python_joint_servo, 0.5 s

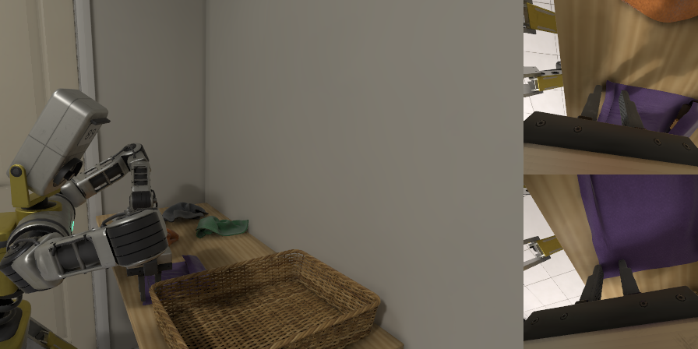R joints 122 46 -113 136 -74 75 -5, 291 -148 16, 1 0 -100, 100 -3 1, 27. L joints 119 18 -107 122 111 -71 4, 295 24 17, 0 0 -100, 100 -3 0, 30. Torso joints 277. Base. Camera 181 -1028 532, 43 88 -21, 90 -43 4
right.servo_j([2.137, 0.807, -1.974, 2.382, -1.291, 1.317, -0.082])
right.gripper.move(0.027)
left.servo_j([2.071, 0.319, -1.860, 2.128, 1.929, -1.238, 0.076])
left.gripper.move(0.030)
torso.move(0.277)
base.move(0.000, 0.000, 0.000)

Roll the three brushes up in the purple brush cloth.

right.servo_j([2.137, 0.804, -1.983, 2.383, -1.297, 1.310, -0.080])
left.servo_j([2.067, 0.318, -1.863, 2.128, 1.924, -1.235, 0.078])
left.gripper.move(0.027)
